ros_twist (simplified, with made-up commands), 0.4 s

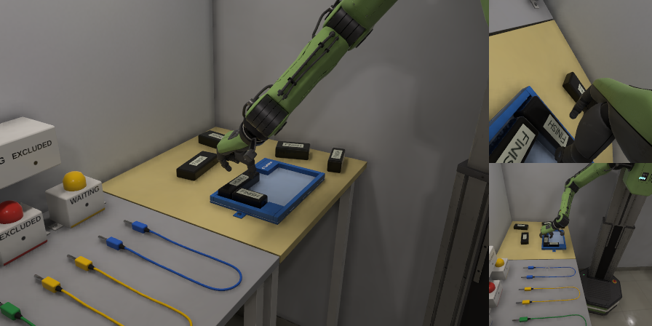R 167 -547 61, -40 -16 -90, 32 -95 3, 32, tips 15 14 124, 14 79 125, 6 44 73, -10 40 65. Base. Camera 807 233 546, -59 -69 -42, -77 64 1

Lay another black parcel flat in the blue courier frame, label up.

twist: {linear: {x: 0.000, y: 0.000, z: 0.042}, angular: {x: 0.00, y: 0.00, z: 0.00}}
gripper: {position: 0.032}
thumb: {thumb_x: 0.000, thumb_y: 0.000, thumb_z: 0.000}
index: {index_x: 0.000, index_y: 0.000, index_z: 0.000}
middle: {middle_x: 0.000, middle_y: 0.000, middle_z: 0.002}
ring: {ring_x: 0.000, ring_y: 0.000, ring_z: 0.000}
cmd_vel: {linear: {x: 0.000, y: 0.000}, angular: {z: 0.000}}
